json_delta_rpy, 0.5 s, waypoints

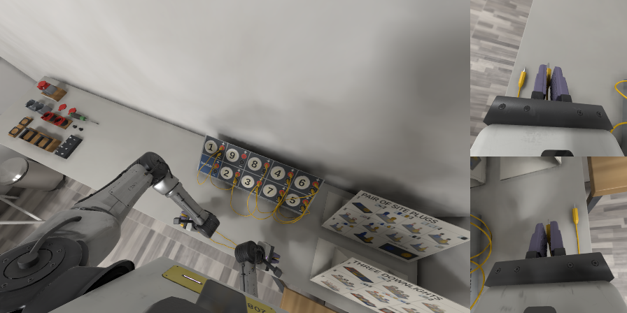R 123 -201 74, 6 -78 -62, -100 -2 -7, 11. L 145 254 76, -3 80 -59, 100 4 0, 11. Base. Head 20 69. Camera 212 19 914, 34 12 -93, 34 -94 0

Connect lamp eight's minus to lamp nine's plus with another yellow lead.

{"right": {"position": {"x": 132.3, "y": 58.2, "z": 104.7}, "rotation": {"roll": 29.4, "pitch": -14.7, "yaw": 7.3}, "grip": 0.00}, "left": {"position": {"x": 135.2, "y": -59.3, "z": 120.8}, "rotation": {"roll": -23.4, "pitch": -6.8, "yaw": -18.2}, "grip": 0.00}, "base": {"forward": -0.1, "left": 0.0, "turn_left": 0.0}, "head": {"pan": 0.2, "tilt": 0.0}}
